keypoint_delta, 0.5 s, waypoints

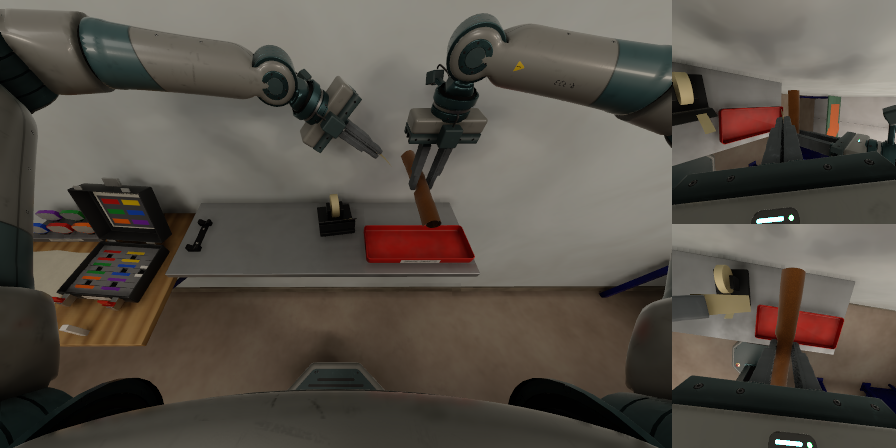R 201 358 405, 0 100 0, 100 0 1, 27. L 90 306 460, 74 65 17, 62 -76 17, 2. Base. Head 0 52. Camera 1508, 0 79 62, 100 0 0

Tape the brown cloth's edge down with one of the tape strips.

R500498500526500501472499500 L547504520522471457532468464 B500500500
